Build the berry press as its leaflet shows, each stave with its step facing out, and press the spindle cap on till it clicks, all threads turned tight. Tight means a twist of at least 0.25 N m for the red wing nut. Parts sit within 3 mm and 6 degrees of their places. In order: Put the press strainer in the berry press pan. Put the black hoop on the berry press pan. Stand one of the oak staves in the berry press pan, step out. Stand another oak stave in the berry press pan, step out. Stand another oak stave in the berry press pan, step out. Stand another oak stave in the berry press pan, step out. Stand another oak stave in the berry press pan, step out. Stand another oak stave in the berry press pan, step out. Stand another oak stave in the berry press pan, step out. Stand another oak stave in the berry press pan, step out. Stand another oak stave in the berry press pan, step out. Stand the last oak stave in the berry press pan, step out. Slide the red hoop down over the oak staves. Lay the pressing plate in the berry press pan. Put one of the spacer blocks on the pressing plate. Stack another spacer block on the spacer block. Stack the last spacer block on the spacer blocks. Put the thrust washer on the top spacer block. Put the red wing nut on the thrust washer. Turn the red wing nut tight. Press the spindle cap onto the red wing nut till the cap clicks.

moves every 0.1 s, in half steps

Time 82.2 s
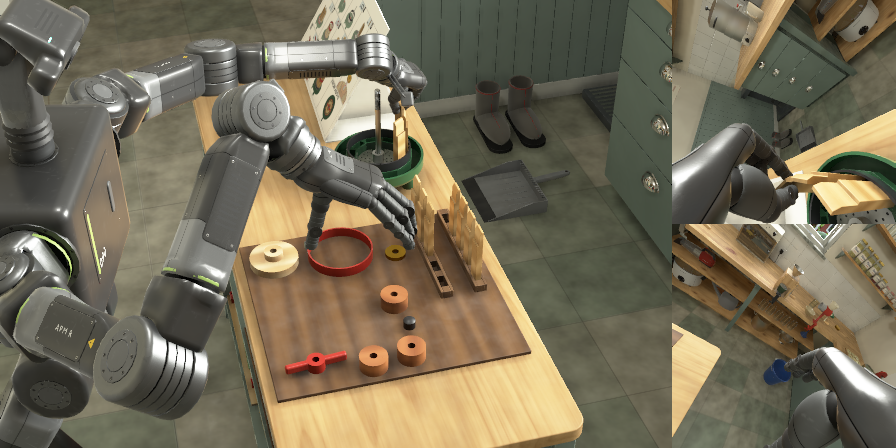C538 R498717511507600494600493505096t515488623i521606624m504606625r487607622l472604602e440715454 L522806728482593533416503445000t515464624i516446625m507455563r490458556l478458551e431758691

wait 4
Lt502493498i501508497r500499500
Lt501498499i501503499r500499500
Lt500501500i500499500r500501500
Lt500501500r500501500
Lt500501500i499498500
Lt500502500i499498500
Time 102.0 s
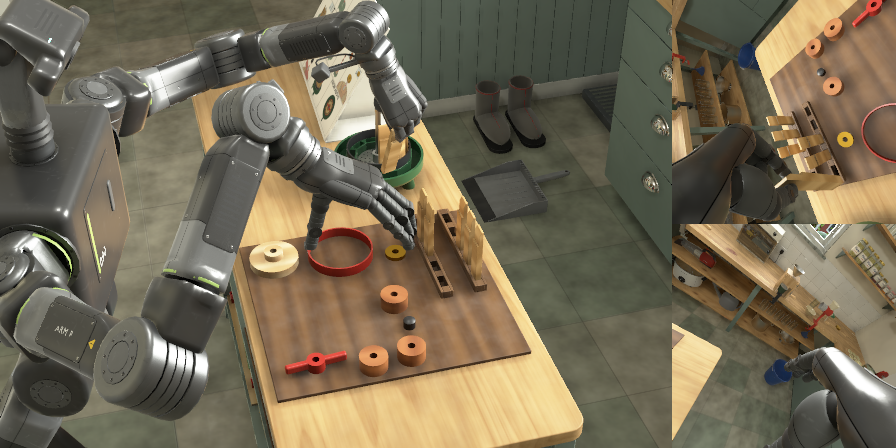C538 R497717512507600495600493505096t515488623i521606624m504606625r487607622l472604602e440715457 L516777660509588547451463579000t515462624i516444625m507455562r490458556l478458551e439752689

L496500509 B490540501
B489547501
B490546501
B491538500
B494524500
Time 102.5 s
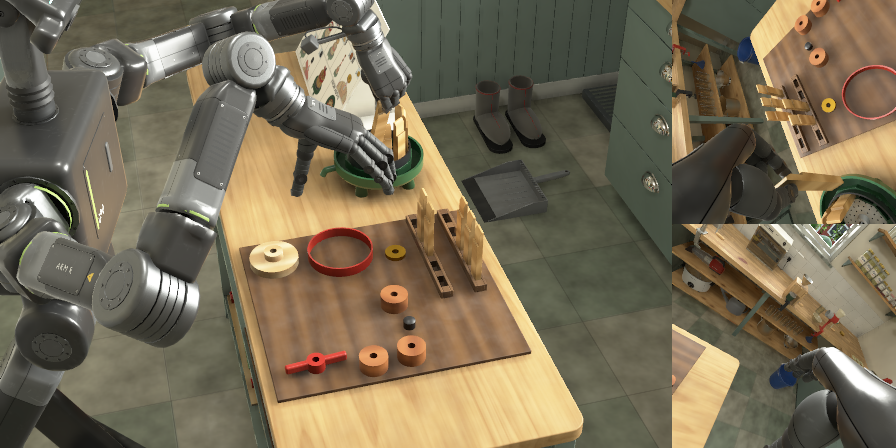C538 R492716538507600493600493506096t515488623i521606624m504606625r487607622l472604602e436715479 L512778685509589545451464579000t515462624i516444625m507455562r490458556l478458551e434752711

hold
hold
hold
hold
L496502516500498500500
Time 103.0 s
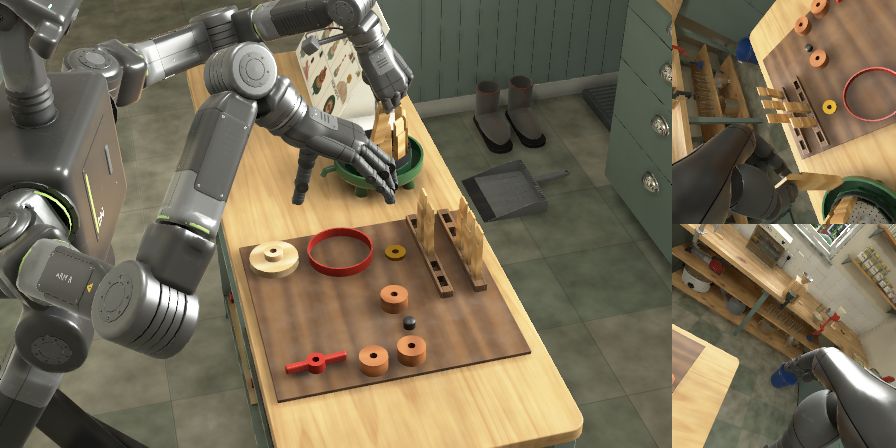C538 R493717536507600495600493505096t515488623i521606624m504606625r487607622l472604602e435715480 L512777684509588547451463579000t515462624i516444625m507455562r490458556l478458551e434752713

hold
hold
hold
hold
hold
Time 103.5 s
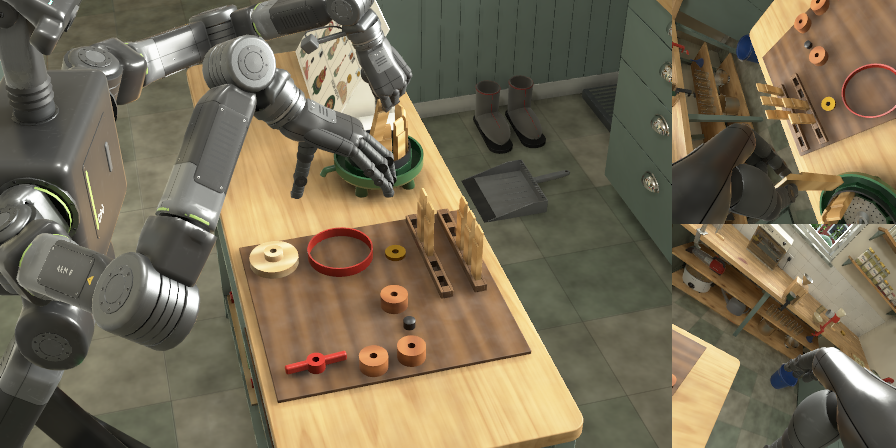C538 R493717538507600494600493505096t515488623i521606624m504606625r487607622l472604602e435715481 L512777685508588547450463579000t515462624i516444625m507455562r490458556l478458551e434752714

hold
L499490505497484499500
L499486514495468496500
L498492524492450495500
L496506533491438494500
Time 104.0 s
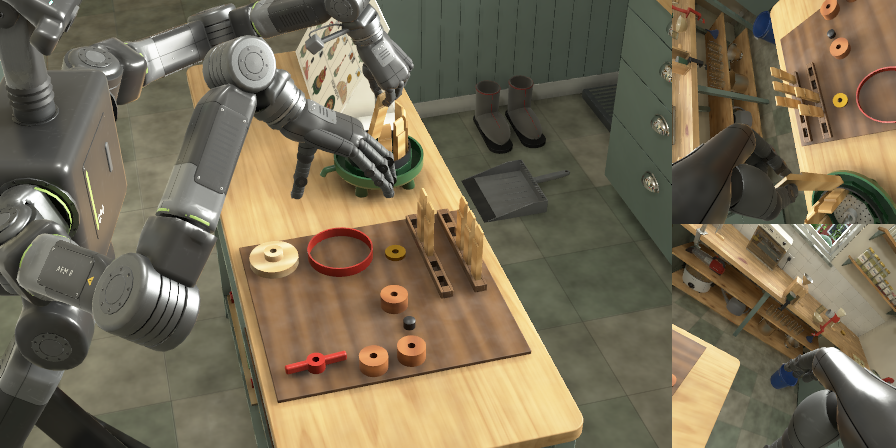C538 R493717538507600494600493505096t515488623i521606624m504606625r487607622l472604602e435715481 L511776689498590544431467565000t515462624i516444625m507455562r490458556l478458551e433752714

L492510545492432491500
L486510558494430490500
L479508569495432491500
L474506577496430490500
L473504582497430488500
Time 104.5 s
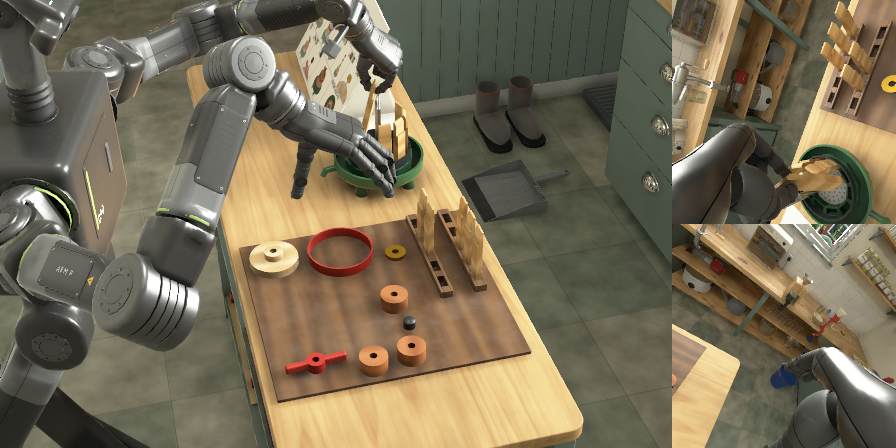C538 R492717538507600494600493505096t515488623i521606624m504606625r487607622l472604602e435715481 L507779705482593533404476514000t515462624i516444625m507455562r490458556l478458551e425753719

L473504582499432487500
L475506581500432488500
L478508579501430490500
L487510571504430491500
L495514561505430490500
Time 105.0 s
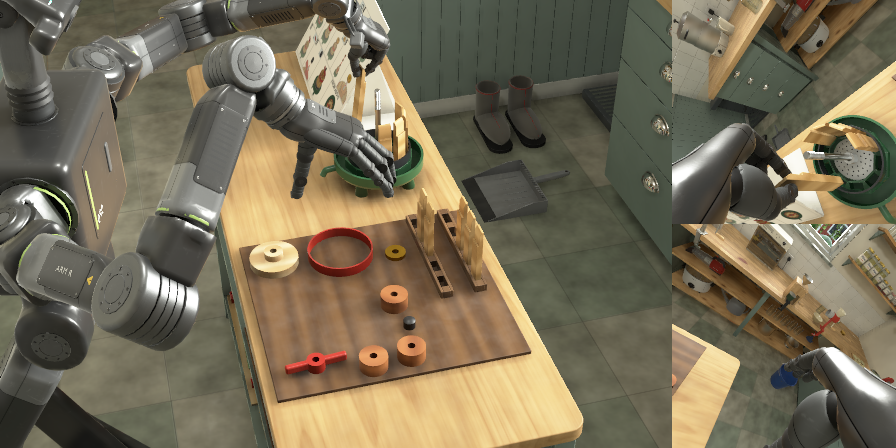C538 R492717538507600494600493505096t515488623i521606624m504606625r487607622l472604602e435715481 L502782725475595520411486456000t515462624i516444625m507455562r490458556l478458551e418752723

L509518546507432489500e527508486
L521524534508432490500e545514475
L538532519509430492500e572520456
L549542508509432495500
L549546500509442495500
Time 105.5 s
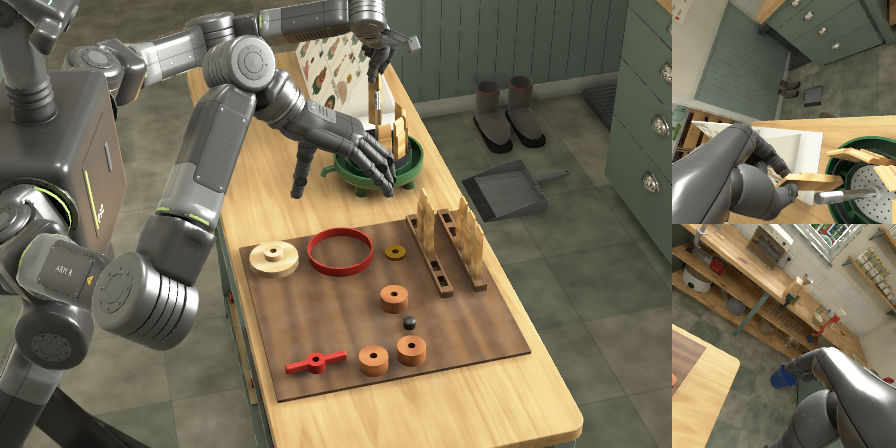C538 R493717538507600494600493505096t515488623i521606624m504606625r487607622l472604602e435715481 L510791731473596510451495413000t515462624i516444625m507455562r490458556l478458551e431756715

L540550501508456498500
L522548505506476499500t503490497i502510497r500499500
L508540505
L499524503
hold
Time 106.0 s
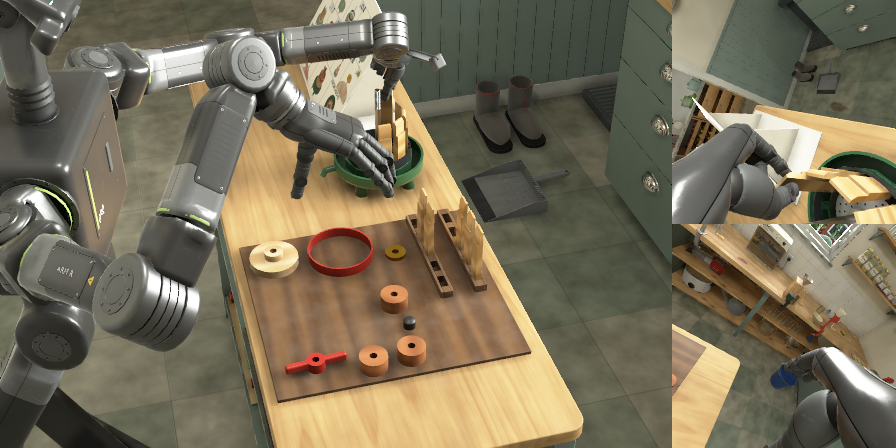C538 R492717538507600494600493505096t515488623i521606624m504606625r487607622l472604602e435715481 L515801733473596509465498406000t517462624i517444626m507455562r490457556l478458551e440760706

L499498498
hold
hold
hold
hold
L497494499
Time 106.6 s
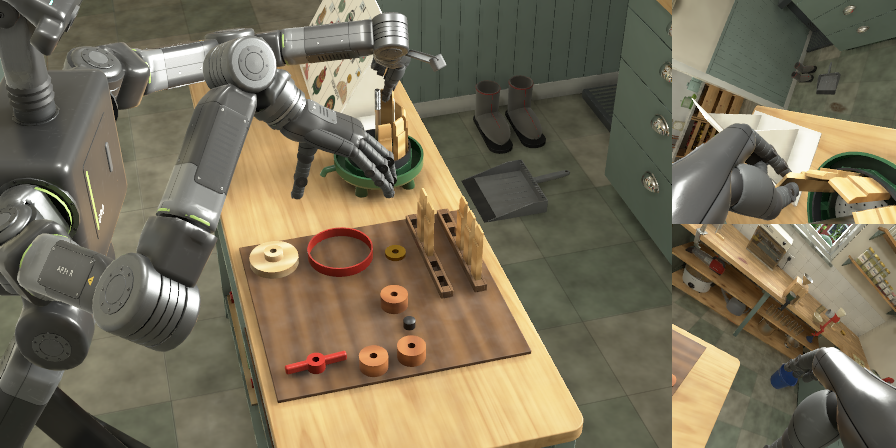C538 R493717538507600494600493505096t515488623i521606624m504606625r487607622l472604602e435715481 L515801733473596509465498406000t517462624i517444626m507455562r490457556l478458551e440760706

hold
hold
hold
hold
L497498499502504499500
L498500501502508499500
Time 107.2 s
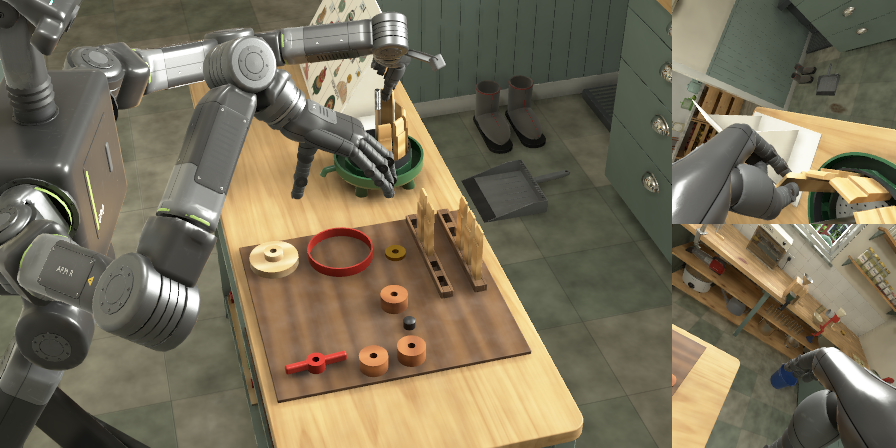C538 R493717538507600494600493505096t515488623i521606624m504606625r487607622l472604602e435715481 L515800733473596510463499407000t517462624i517444626m507455562r490457556l478458551e440760707

L498500504503510498500
L498500504503510498500
L498504501t500491497i501511496
L497508499
L499508498
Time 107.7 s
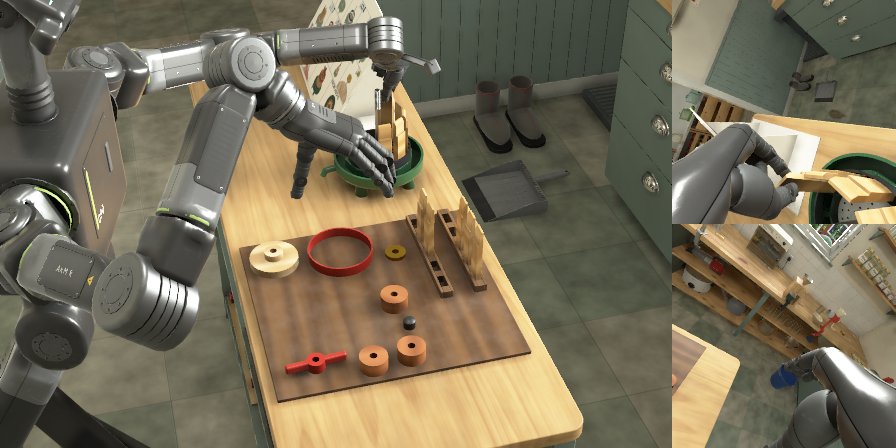C538 R492717538507600494600493505096t515488623i521606624m504606625r487607622l472604602e435715481 L515802734474596513458501409000t516462624i516444626m507455562r490457556l478458551e437761708

L499508498
L498508497
L496510498
L497508499
L497508499
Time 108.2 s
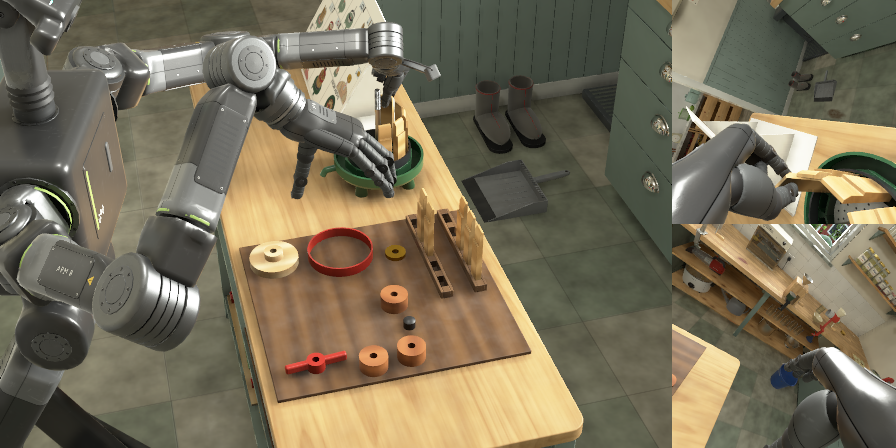C538 R493717538507600494600493505096t515488623i521606624m504606625r487607622l472604602e435715481 L515805734475596513458501409000t516462624i516444626m507455562r490457556l478458551e437762708

L499510498
L498510497
hold
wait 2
Lt501493498i502508497
Lt500498499i500503499
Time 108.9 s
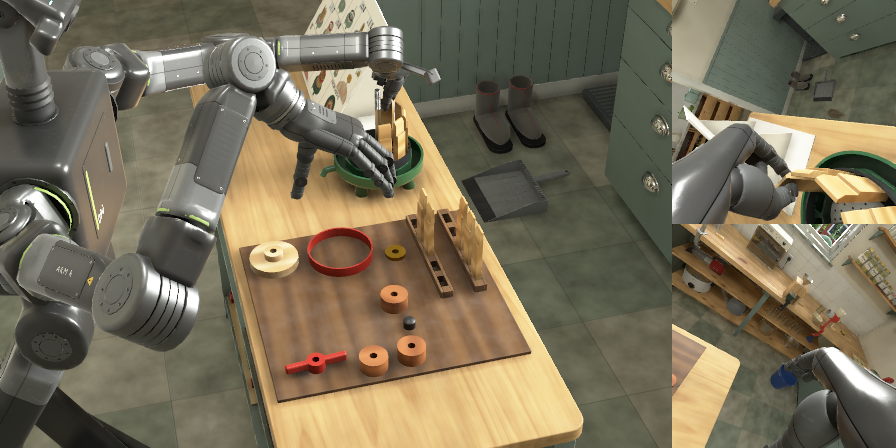C538 R492717538507600494600493505096t515488623i521606624m504606625r487607622l472604602e435715481 L515807734474596513458501409000t516462624i516444626m507455562r490457556l478458551e437763708

Lt500501500i500499500
Lt500501500
Lt500501500i500498500
Lt500502500i499498500
Lt500506500i499493500m500500502r500501501l500501501
Lt500508500i499492500m500503504r500500503
Lm500500505r500501504l501502505
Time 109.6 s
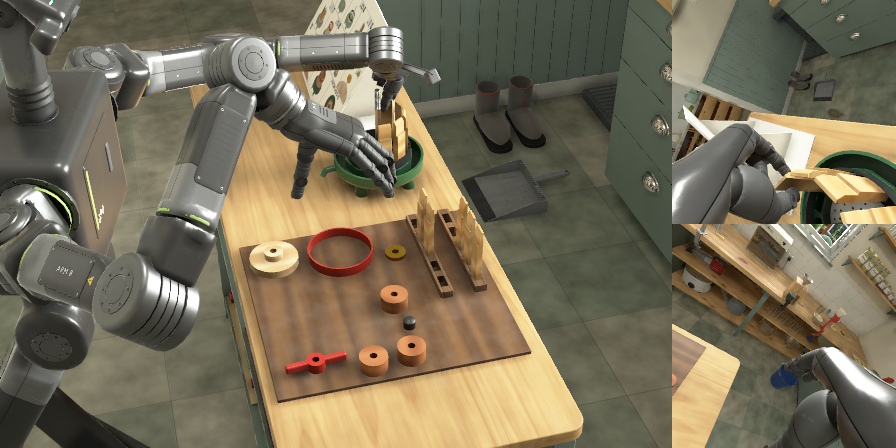C538 R493717538507600494600493505096t515488623i521606624m504606625r487607622l472604602e435715481 L515807734474596513458501409008t516469624i515437626m507456564r490458557l478459552e437763708

Lm500502505r500503504l501501503
Lm499500507r500502505l501501506
Lr500501505
L499492498m500499504l500501504
L500472496500502500500r500500502
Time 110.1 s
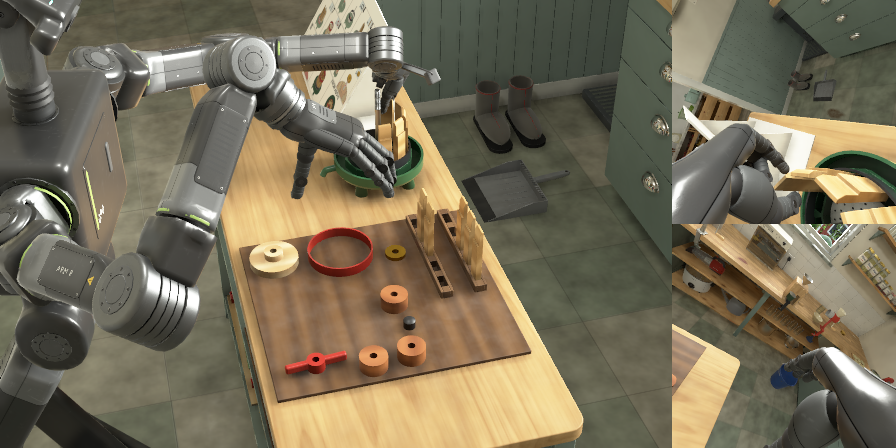C538 R493717538507600494600493505096t515488623i521606624m504606625r487607622l472604602e435715481 L515807734474596513458501409013t515472624i515433626m506457573r490460565l479461559e437763708

L503452486500504500500m500499502r500500501l500500501
L519448454501514502500
L534460414501526502500e525488483
L540474382502538503500
L534486376503544505500
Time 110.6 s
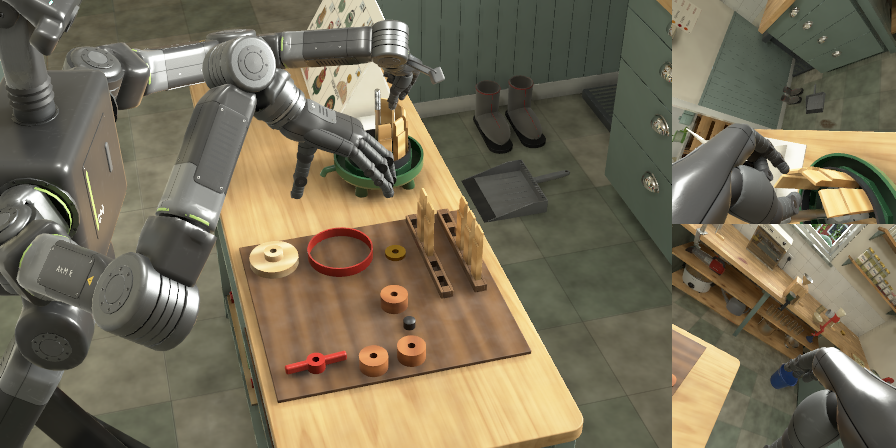C538 R493717538507600494600493505096t515488623i521606624m504606625r487607622l472604602e435715481 L521798719476595517444501417013t515473624i515433626m506456574r490460566l478461560e441760705

L526498369503550505500
L515506371505552504500
L510510370505552504500
L508512375505550504500e516510476
L510512382505548504500
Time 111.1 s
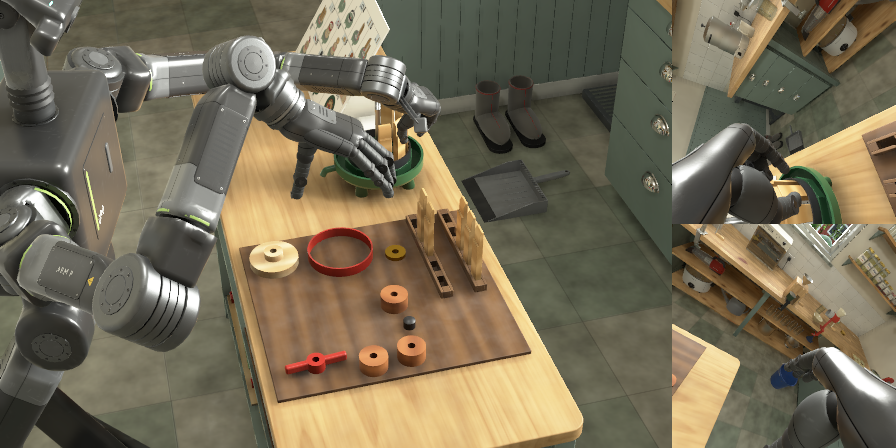C538 R492717538507600494600493505096t515488623i521606624m504606625r487607622l472604602e435715481 L526799688483593531414501449013t515473624i515433626m506456574r490460566l478461560e445764699

L509514384505546504500
L506516395505540504500
L507518404504536502500
L504522430503528501500
L501526460500516500500
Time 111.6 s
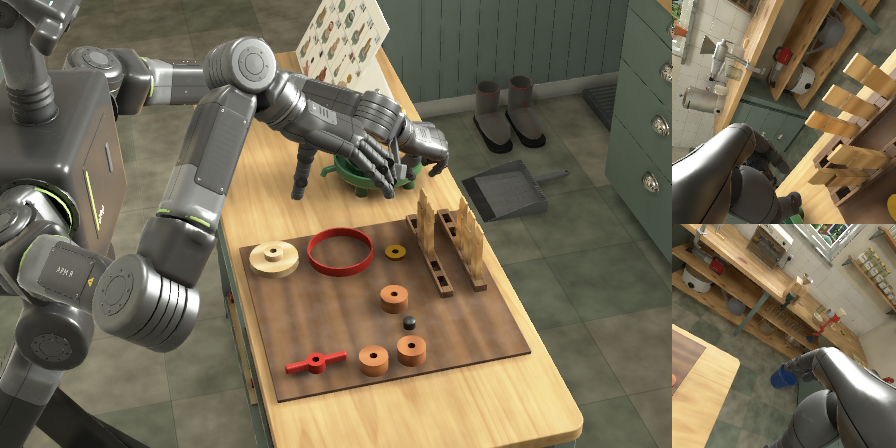C538 R493717537507600494600493505096t515488623i521606624m504606625r487607622l472604602e435715481 L529804663492591540402500481013t515473624i515433626m506456574r490460566l478461560e449767691

L498518485500506500500
L498508497
hold
L498498501
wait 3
L499498503
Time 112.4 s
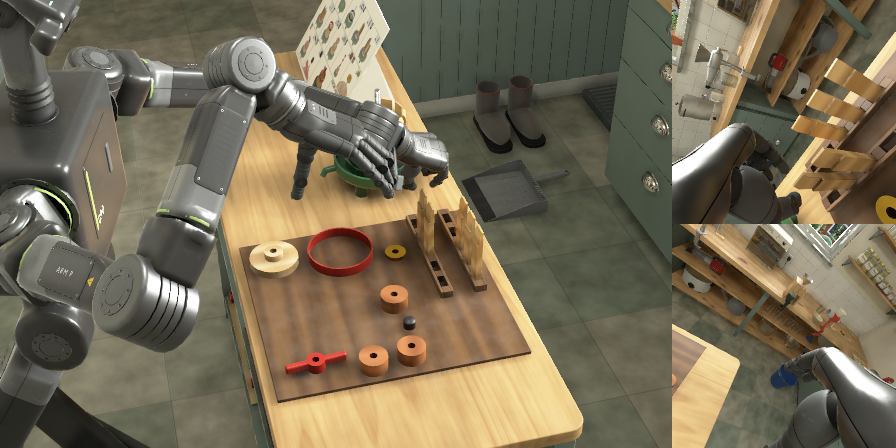C538 R493717537507600494600493505096t515488623i521606624m504606625r487607622l472604602e435715481 L529807660493591540401500484013t515473624i515433626m506456574r490460566l478461560e449769691

hold
hold
hold
L497512499500502500500t499498500i500504499
L497528499500504500500t500496500i501506499
L496538500500504500500i501506500
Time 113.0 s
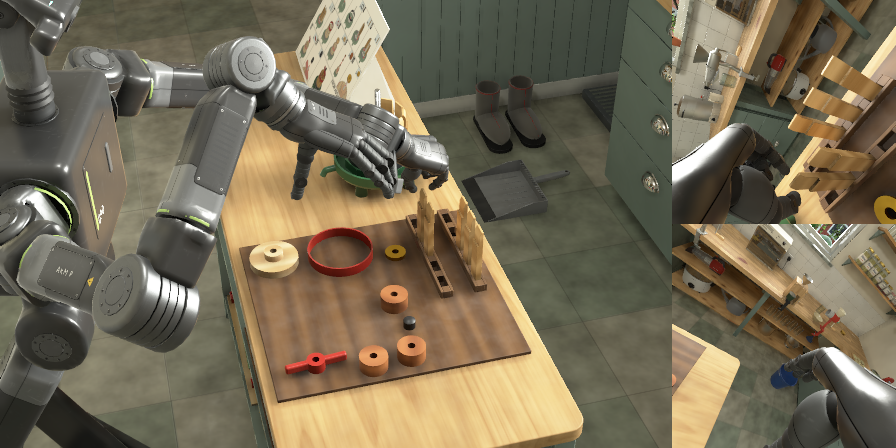C538 R493717537507600494600493505096t515488623i521606624m504606625r487607622l472604602e435715481 L529810661494591540401500485010t515471624i515437625m506456574r490460566l478461560e449770691

L498534501t500496500e495506503
L498520501499502498500t500497500i500504500e498504501
Lt500497500i500505500e498502501
L497498499t500496500i500505500
L497498499i501505500
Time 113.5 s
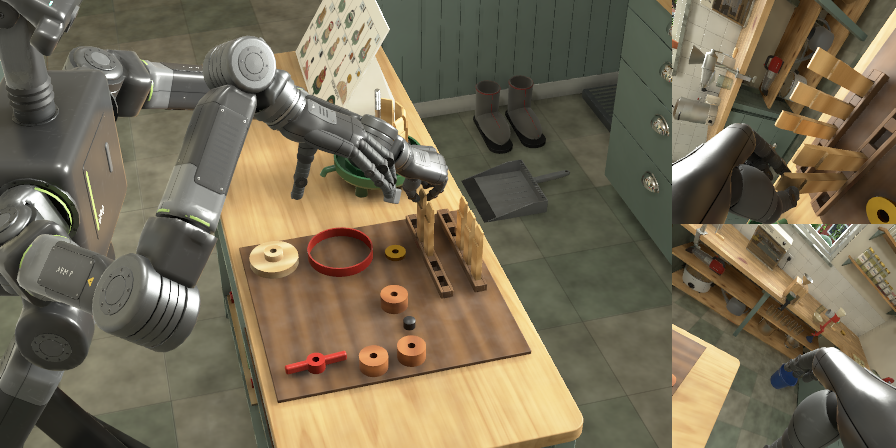C538 R493717537507600494600493505096t515488623i521606624m504606625r487607622l472604602e435715481 L529814661495592540401500486001t515466624i516443626m506456574r490460566l478461560e448771691

Lt500496500i501505500
L497496499t500498499i501504498m500500499
L497478499t500493498i501508497m500500498r500500498l501500498
L498456501t501489496i502511495m500500497r500500497
L498444501m500500497l501500497
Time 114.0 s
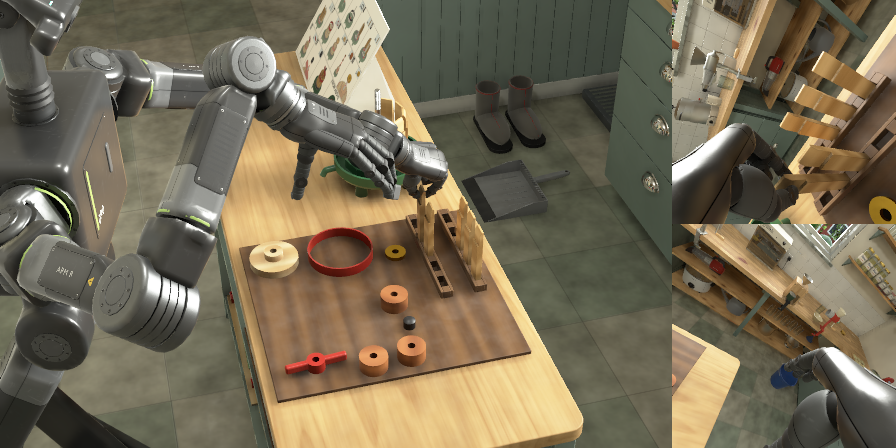C538 R493717537507600494600493505096t515488623i521606624m504606625r487607622l472604602e435715481 L529812661495592540401500486000t515465624i516446625m506456573r490460565l479461559e448770691

L498448501t502489496i502511496m500500497r500500497
L498468501m500500497r500500497l501500497
Lm500500497
L497498499m500500497r500500497l500500498
Lt502490497m500500497l500500498
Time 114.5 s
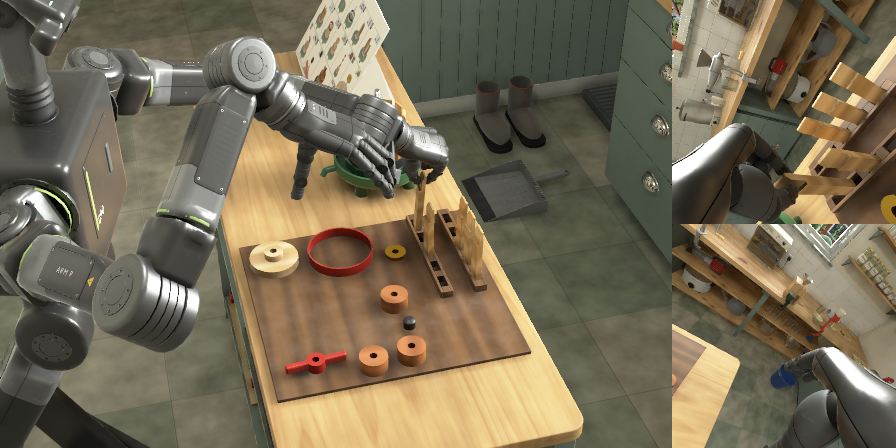C538 R493717537507600494600493505096t515488623i521606624m504606625r487607622l472604602e435715481 L529804661495592540401500486000t515464624i517446625m506456567r490460560l479461554e449767692

hold
Lm500500497r500499498l500499498
L495496503500502500500
L485484518500510500500
L474472542497522499500i501511496m500499498r500499499l500499499
L455468572495538499500
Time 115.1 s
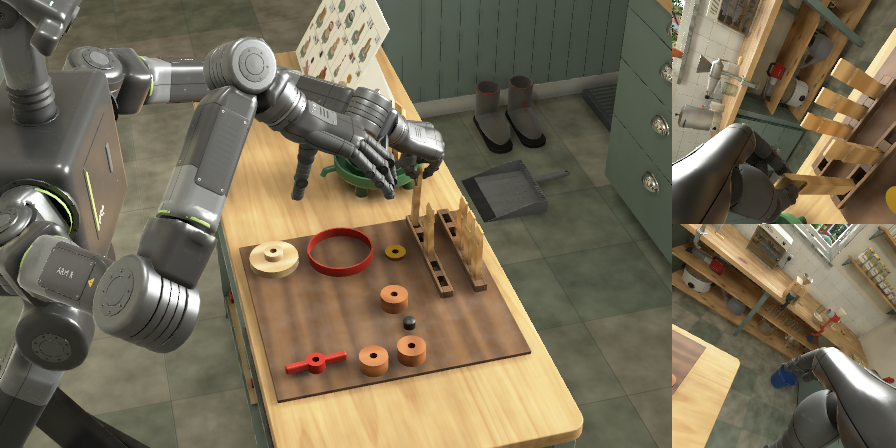C538 R493717537507600494600493505096t515488623i521606624m504606625r487607622l472604602e435715481 L527802664498592540400500494000t515464624i517446625m506455564r490459557l479460552e445766697

L440468593495550499500e396460617
L430468608495556499500r499499499l500499499
L429468611495560499500
L431468610497560499500
L435466608497560499500
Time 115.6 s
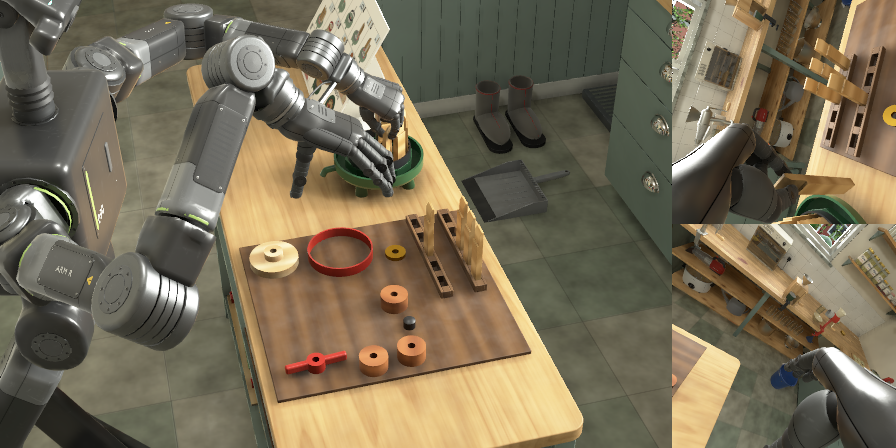C538 R492716538507600494600493505096t515488623i521606624m504606625r487607622l472604602e435715481 L512795690516593534408501540000t515464624i517446625m506455562r490458556l478458551e415753724

L442466601496558498500
L447468598496554498500
L457474594498552497500
L467482593498550497500
L481490589498550497500
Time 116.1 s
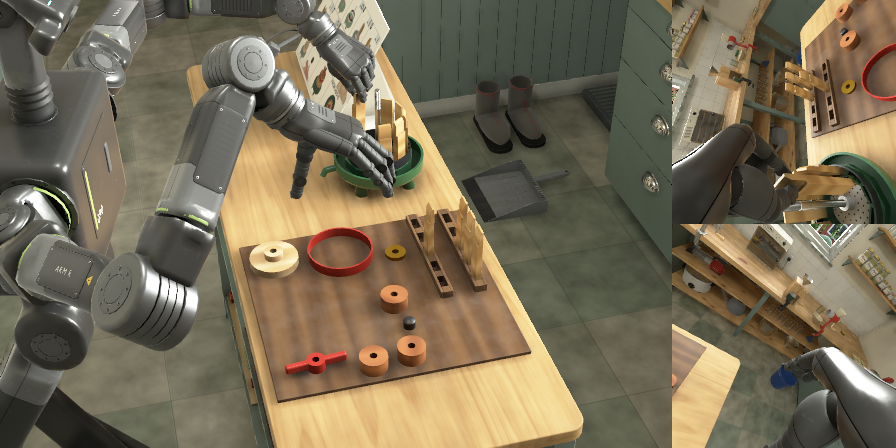C538 R492717538507600494600493505096t515488623i521606624m504606625r487607622l472604602e435715481 L500788714531593521437504577000t515464624i517446625m506455562r490458556l478458551e396741730

L504506584500552496500
L528522577499552494500
L539538560499542494500t503489497r500499500
L537544541500530496500
L521544522502518499500
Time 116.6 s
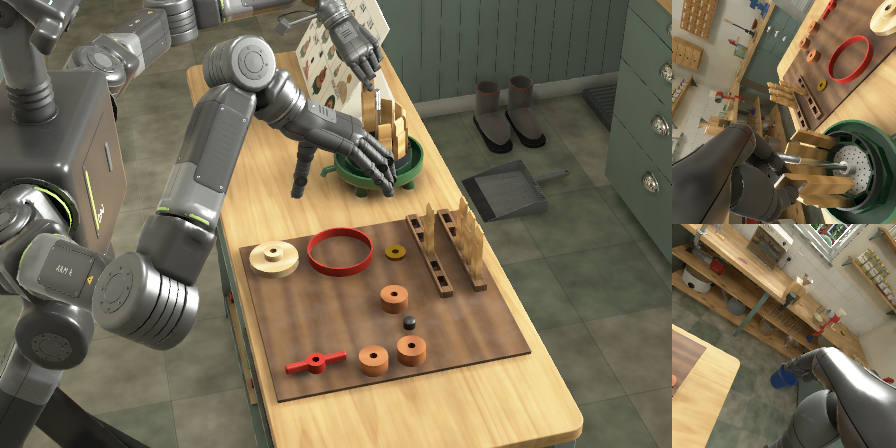C538 R493717538507600494600493505096t515488623i521606624m504606625r487607622l472604602e435715481 L505794731540591506468508594000t516464624i517446625m506455562r490457556l478458551e411751726

L505538509
L497524502
hold
hold
L499498498
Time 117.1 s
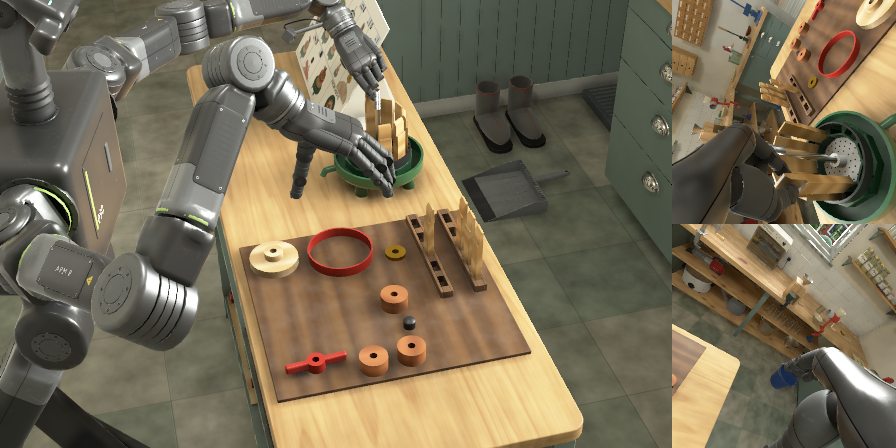C538 R492717538507600494600493505096t515488623i521606624m504606625r487607622l472604602e435715481 L507800733540591505473507596000t516464624i516446626m506455562r490457556l478458551e415754724

hold
hold
hold
L497496495
hold
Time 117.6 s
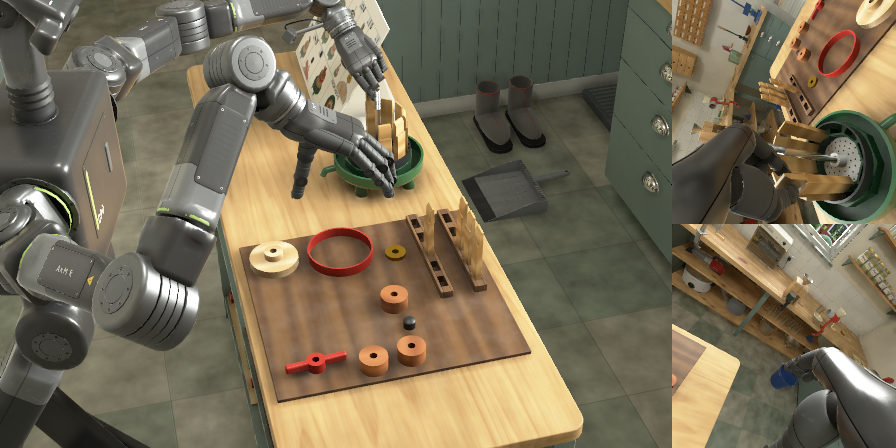C538 R493717538507600494600493505096t515488623i521606624m504606625r487607622l472604602e435715481 L507801733540591505473507596000t516464624i516446626m506455562r490457556l478458551e415754724

hold
hold
L497496499502502499500
L497498502503506498500
L496498505504510500500
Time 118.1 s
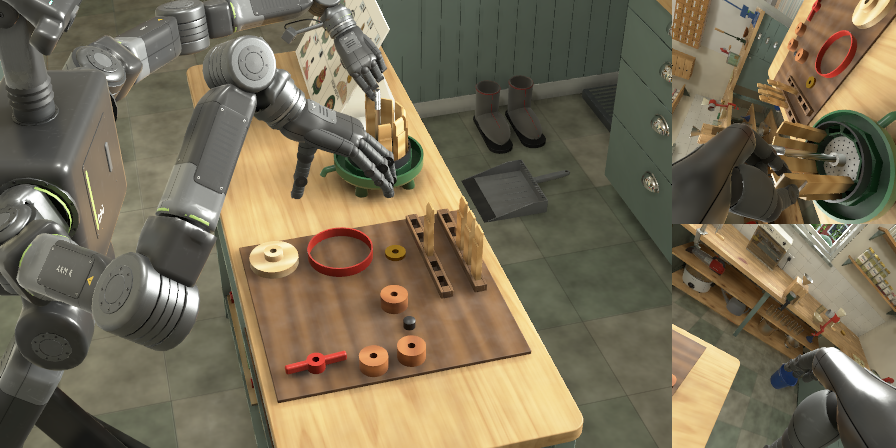C538 R493717538507600494600493505096t515488623i521606624m504606625r487607622l472604602e435715481 L507801733541591505476506597000t516464624i516446626m506455562r490457556l478458551e415754724

L497498507505512501500
L498500504505510501500
L497504502
L497508499
L497510499
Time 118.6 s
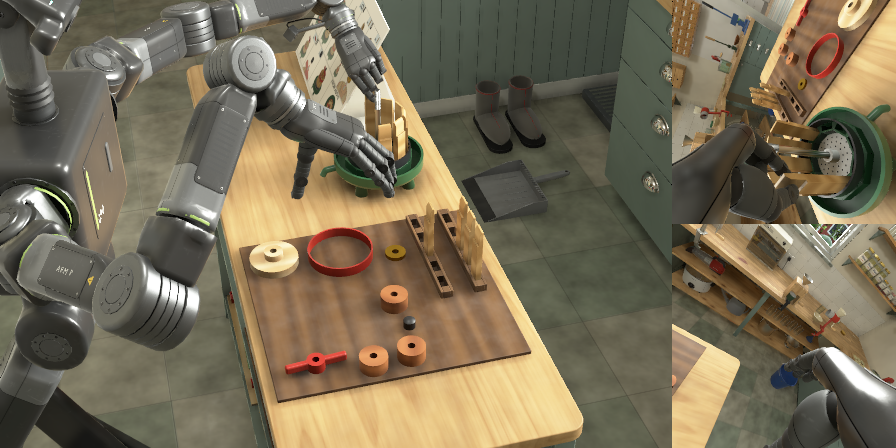C538 R493717538507600494600493505096t515488623i521606624m504606625r487607622l472604602e435715481 L507802734541591505481503598000t516464624i516446626m506455562r490457556l478458551e418754722

L499510498
L498508497e503498501
L498508497
L499506498
L498510497
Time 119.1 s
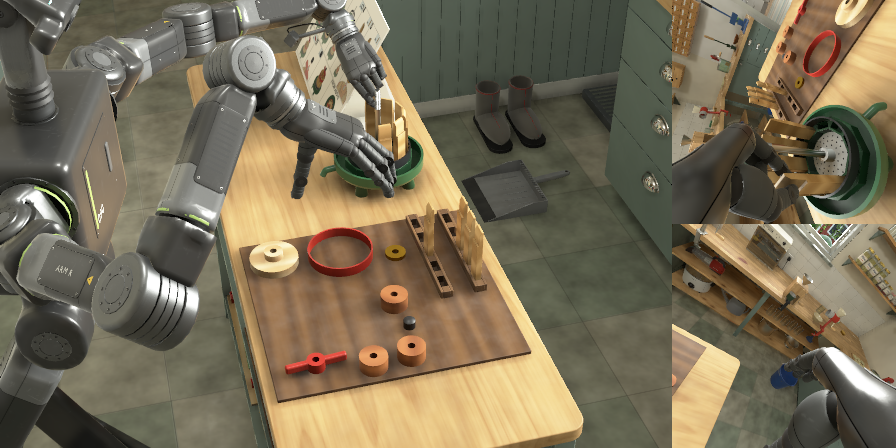C538 R493717538507600494600493505096t515488623i521606624m504606625r487607622l472604602e435715481 L507805734541591505481503598000t516464624i516446626m506455562r490457556l478458551e418755722

L498510497
L496506498
hold
L497498499
hold
hold
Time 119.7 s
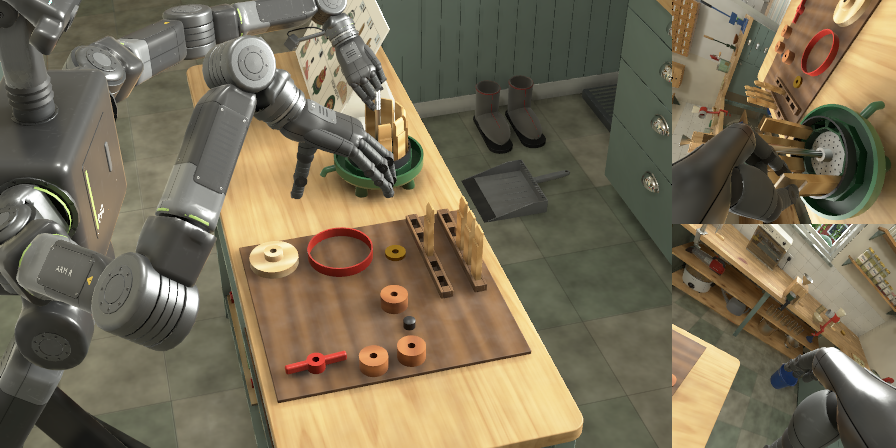C538 R492717538507600494600493505096t515488623i521606624m504606625r487607622l472604602e435715481 L507807734541591505481503598000t516464624i516446626m506455562r490457556l478458551e419755722

Lt502491497i501509497
Lt501497499i501503499
Lt500501500i500499500
Lt500501500i500499500
Lt500502500i499498500
Lt501502500i500498500
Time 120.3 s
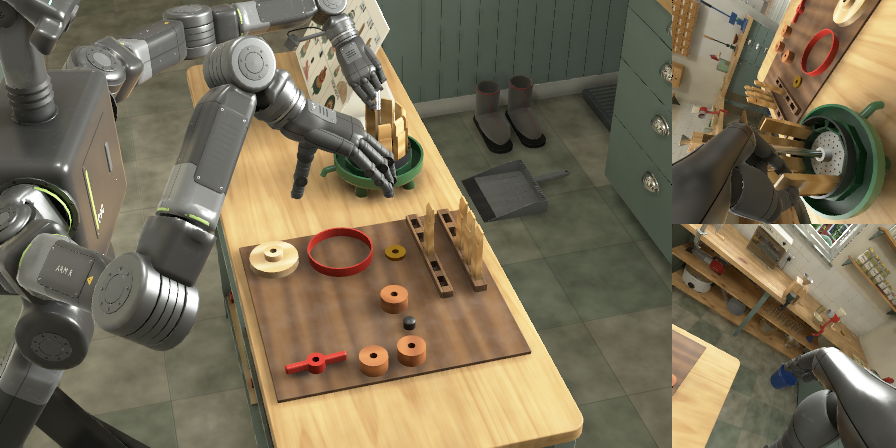C538 R493717538507600494600493505096t515488623i521606624m504606625r487607622l472604602e435715481 L507807734541591505481503598002t516466624i516444626m506455562r490457556l478458551e419755722

Lt500505500i499494500m500500501r500500501l500500501
Lt500507500i499490500m500501505r500502504l500502504
Lt499505500m500503506r500501503l501503504
Lm500501504r500502506l501501504
Lm500502504l501500502
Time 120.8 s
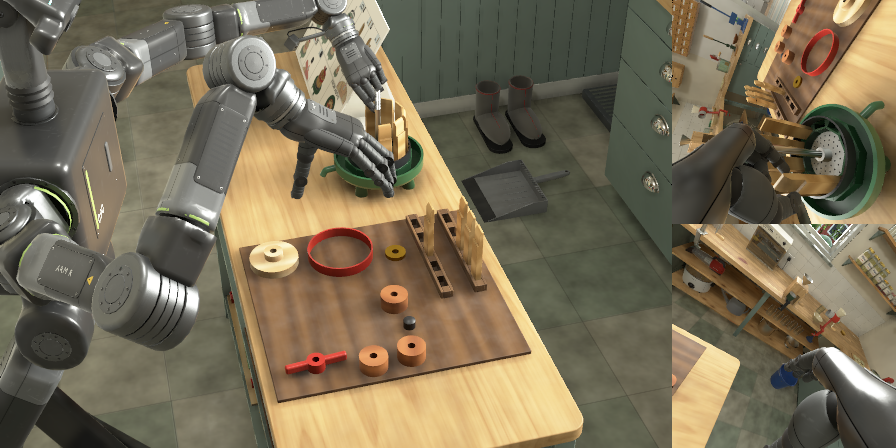C538 R493717538507600494600493505096t515488623i521606624m504606625r487607622l472604602e435715481 L507807734541591505481503598012t515472624i515434626m506457568r490459560l478461555e419755722

Lm500501504r500500504l500500502
L499494498r500500502l500500502
L498474497m500500502r500500502
L494450494m500499502r500500502l501500502
L475436475500494504500
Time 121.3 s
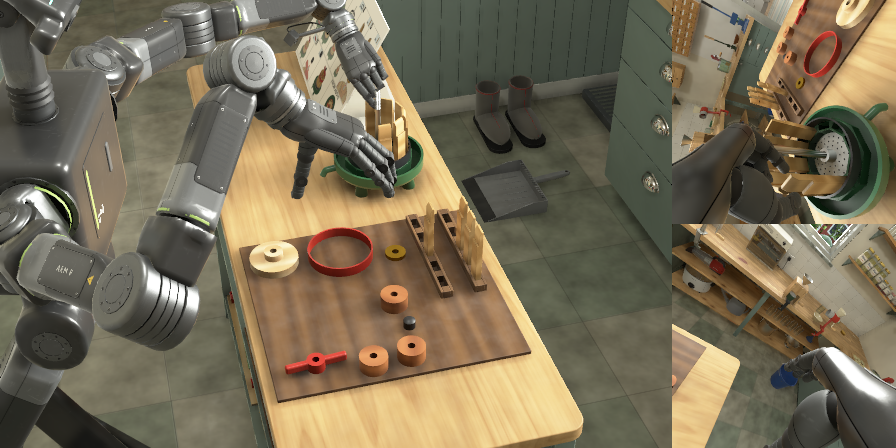C538 R493717538507600494600493505096t515488623i521606624m504606625r487607622l472604602e435715481 L507803734541591505481503598013t515473624i515433626m506458572r490460565l478460558e418754723

L455438453499486510500r500500501
L458450423497472518500m500499501l500500501
L483466396494458525500
L517484377489448528500
L543496378484444528500
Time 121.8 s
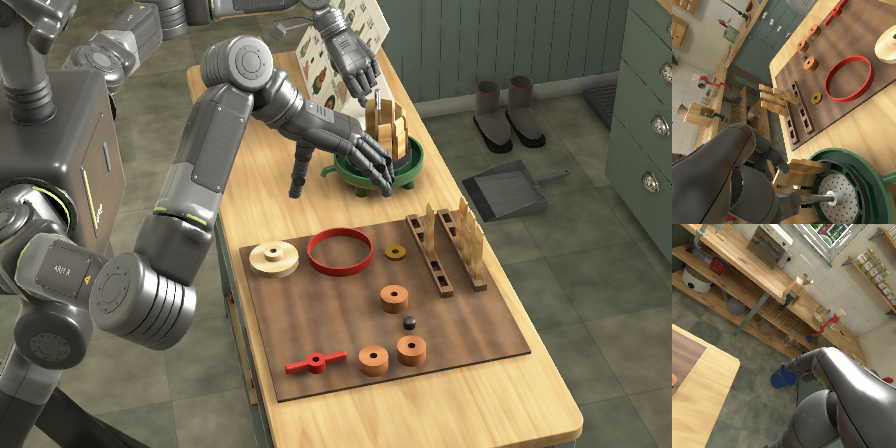C538 R492716538507600494600493505096t515488623i521606624m504606625r487607622l472604602e435715481 L501793715523597511455500589013t515473624i515433626m507457574r490460566l478461559e406747728

L558504380480440529500e560516480
L562510387479440527500
L563508391478440521500
L558510392476442519500
L555510394473442517500
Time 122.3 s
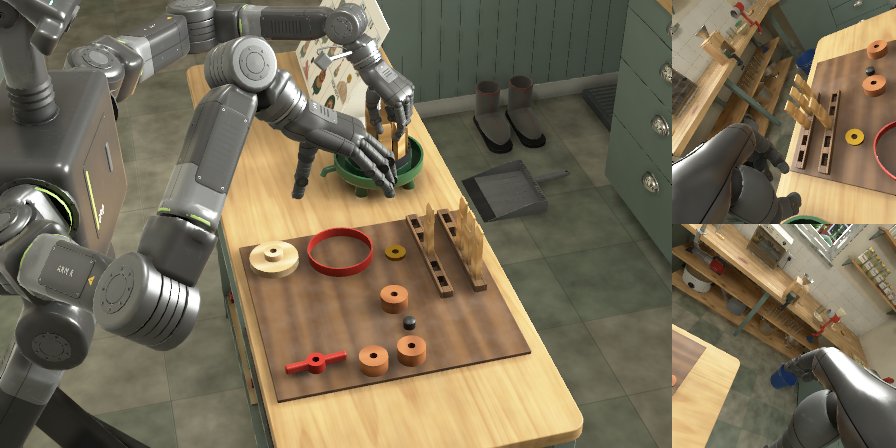C538 R493717538507600494600493505096t515488623i521606624m504606625r487607622l472604602e435715481 L515796686498600498417500556013t515473624i515433626m507457574r490460566l478461559e422753721

L551512399471442513500
L547514404470440509500
L542516407469438507500
L537520412470440504500
L532522417469442500500
